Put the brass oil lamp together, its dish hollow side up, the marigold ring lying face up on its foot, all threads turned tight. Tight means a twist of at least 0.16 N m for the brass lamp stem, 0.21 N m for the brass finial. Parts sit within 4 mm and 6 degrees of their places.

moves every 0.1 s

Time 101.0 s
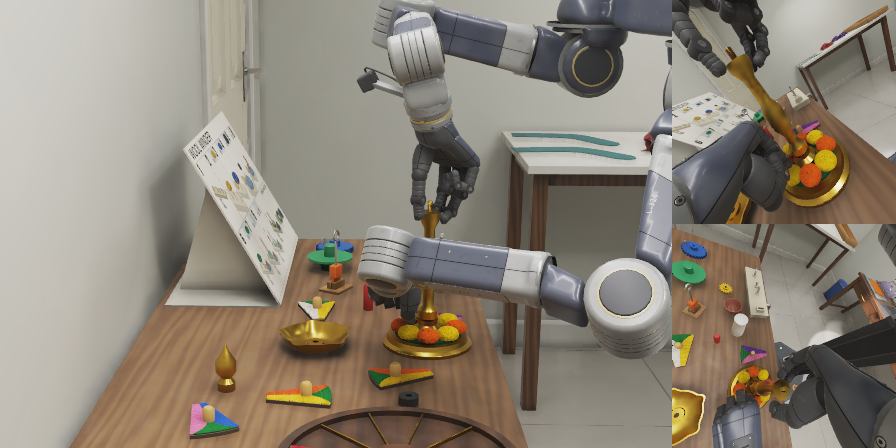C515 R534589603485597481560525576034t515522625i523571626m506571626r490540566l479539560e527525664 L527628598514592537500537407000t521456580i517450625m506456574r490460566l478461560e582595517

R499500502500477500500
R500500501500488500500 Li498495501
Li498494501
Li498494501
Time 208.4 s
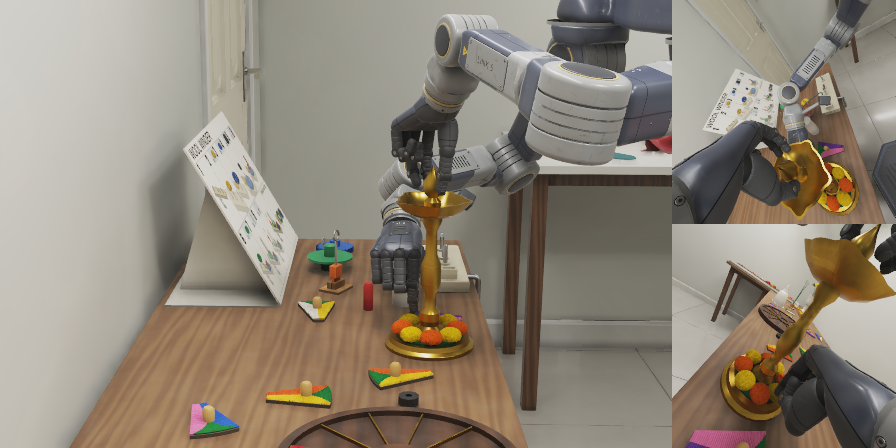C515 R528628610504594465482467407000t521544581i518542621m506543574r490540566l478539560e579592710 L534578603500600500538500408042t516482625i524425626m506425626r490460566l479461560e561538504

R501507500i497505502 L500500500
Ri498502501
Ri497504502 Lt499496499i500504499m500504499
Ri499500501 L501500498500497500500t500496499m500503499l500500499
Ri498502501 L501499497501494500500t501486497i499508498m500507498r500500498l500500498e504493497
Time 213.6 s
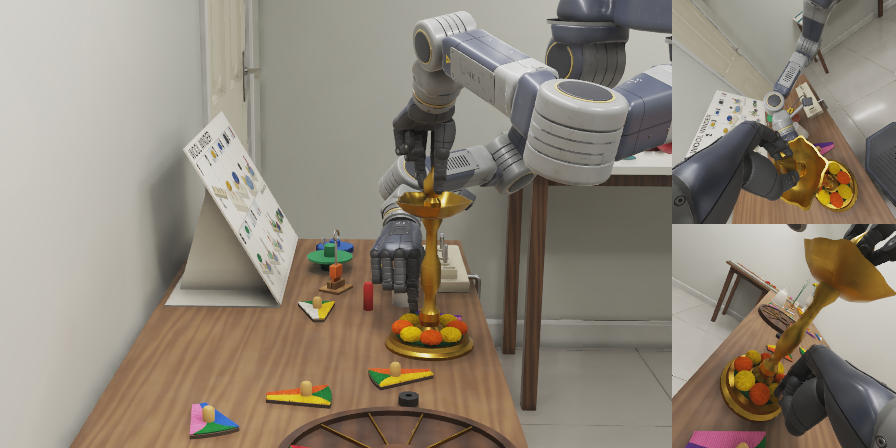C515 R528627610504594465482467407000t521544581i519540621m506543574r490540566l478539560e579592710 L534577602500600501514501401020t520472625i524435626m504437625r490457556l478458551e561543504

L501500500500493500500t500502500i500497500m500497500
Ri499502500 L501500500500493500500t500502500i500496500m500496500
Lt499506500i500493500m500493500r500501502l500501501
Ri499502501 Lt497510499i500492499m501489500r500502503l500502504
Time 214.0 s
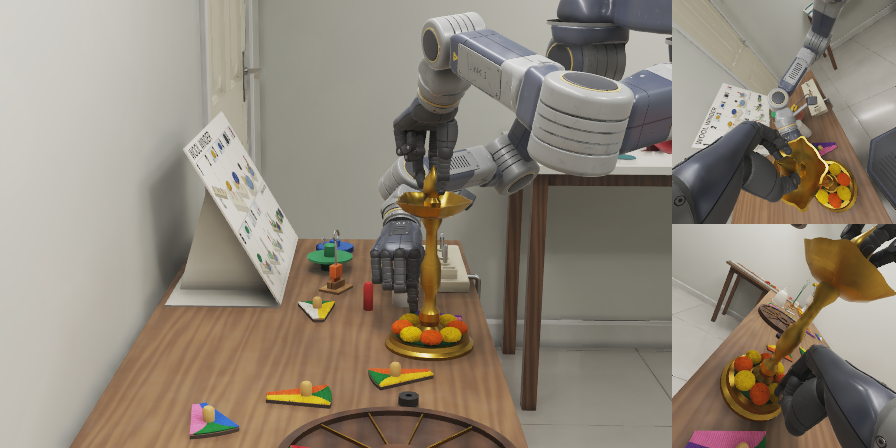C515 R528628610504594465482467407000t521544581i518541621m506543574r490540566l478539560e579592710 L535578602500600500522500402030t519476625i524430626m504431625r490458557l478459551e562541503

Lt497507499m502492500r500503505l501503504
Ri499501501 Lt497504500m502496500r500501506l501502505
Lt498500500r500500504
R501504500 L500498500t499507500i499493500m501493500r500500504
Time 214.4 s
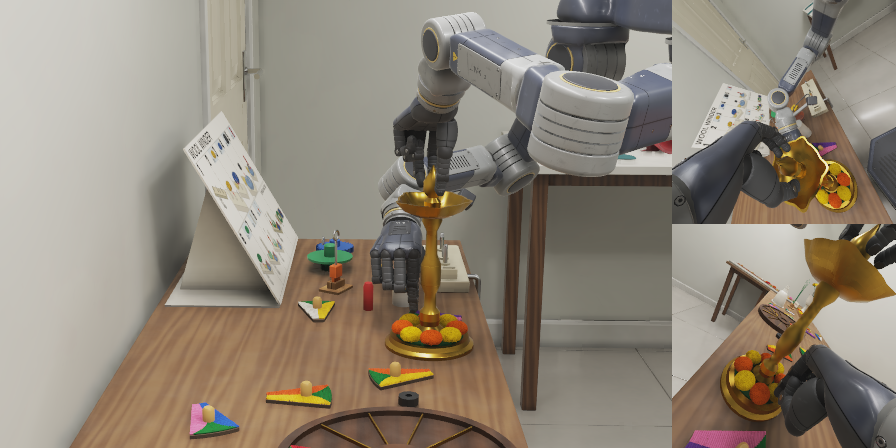C515 R528627610504594465482467407000t521544581i518541622m506543574r490540566l478539560e579592710 L534577602500600500521500402041t516481624i524425625m506425625r490459563l479461557e562541503

R501499500i499502500 L500492500t499509500i499491500m500490500r500500502l500500502
R499493502i499502500 L501483500r500500502
R495484507i499502501 L502474500i500496500m500496500r500500502l500500502
R491481515i499504502 L507469500e499480503
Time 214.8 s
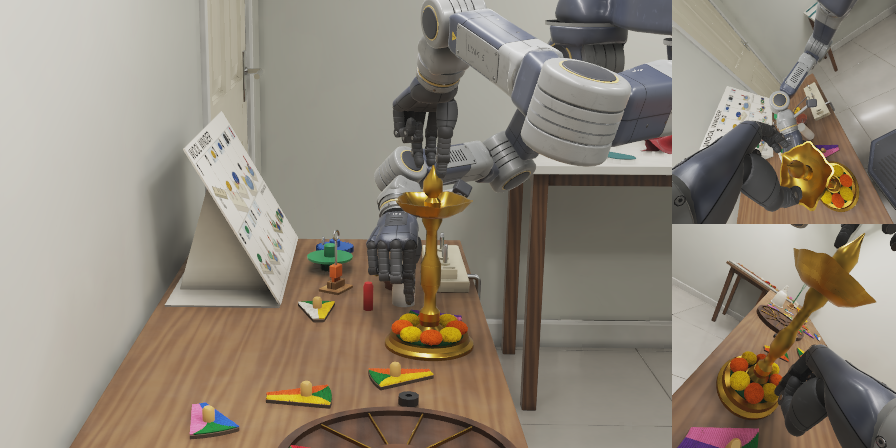C515 R526623613504594466483467407000t521544581i518544623m506543574r490540566l478539560e578591711 L534569602500600500521501402059t515490624i523416625m506416625r490459566l478461559e561538504

R484484525i499504502 L516471501
R478487532e497489509 L527477502l501500501
R476488534i500502501e496488509 L538485504
R477488533e495489507 L544491504
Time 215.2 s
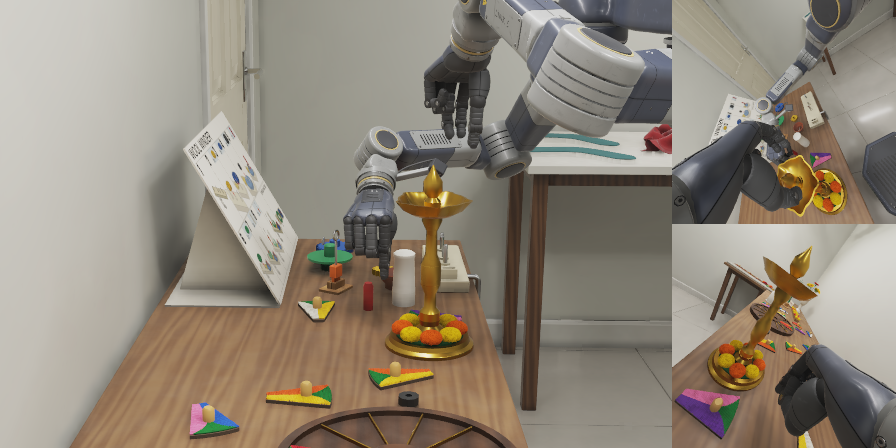C515 R516618627504594466482467407000t521544581i517548625m506543574r490540566l478539560e577586715 L547560603499600500522500402060t515491624i524416625m506416625r490460566l479461560e563530503

R479489531e495490506 L544493503
R483491526e494492504 L537494503500500499500
R489494517e495494503 L525496502
R494497509 L514497501
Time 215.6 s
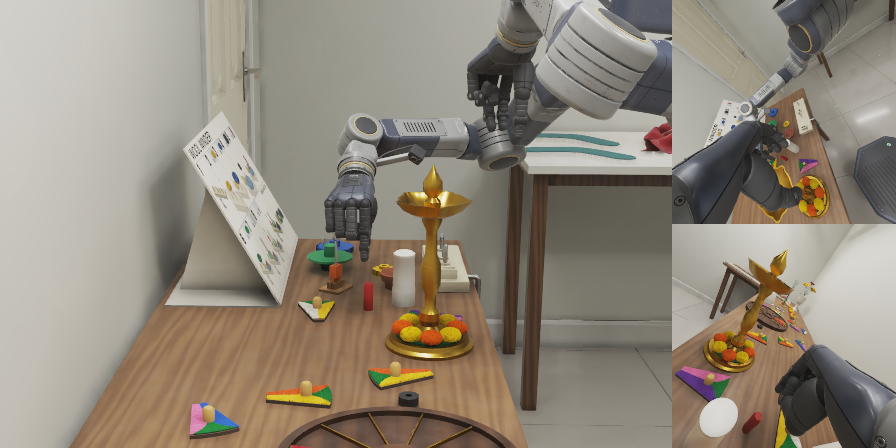C515 R510614637504594466483467407000t521544581i518548625m506543574r490540566l478539560e575583717 L561558604500600500522500402060t515491624i524416625m506416625r490460566l479461560e565526502

R498498503
hold
hold
hold
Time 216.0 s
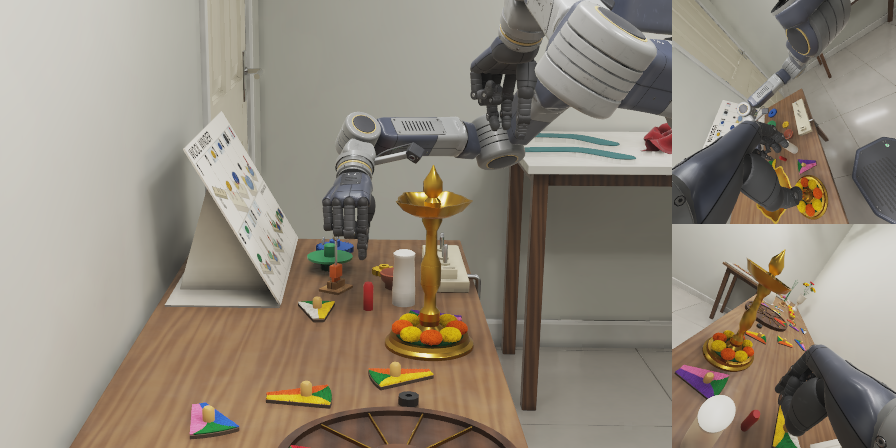C515 R509614637504594466483467407000t521544581i518548625m506543574r490540566l478539560e575582717 L561558604500600500522500402060t515491624i524416625m506416625r490460566l479461560e565525503

hold
hold
hold
hold
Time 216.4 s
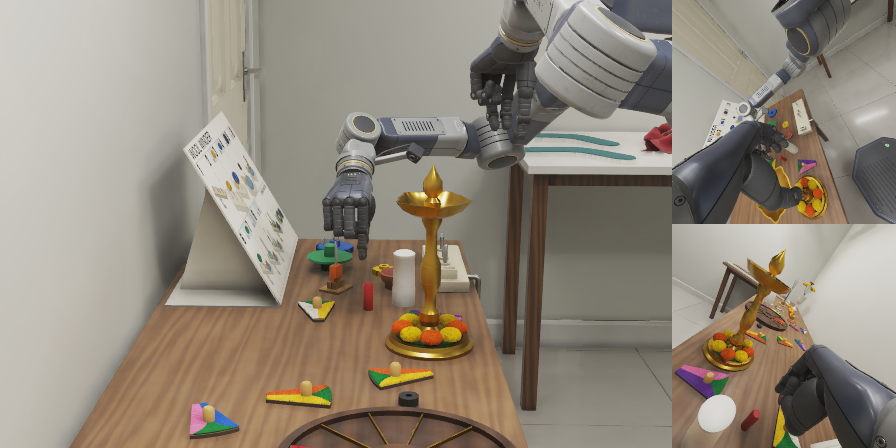C515 R509614637504594466483467407000t521544581i518548625m506543574r490540566l478539560e575582717 L561558604500600500522500402060t515491624i524416625m506416625r490460566l479461560e565525503

hold
L502500500
done
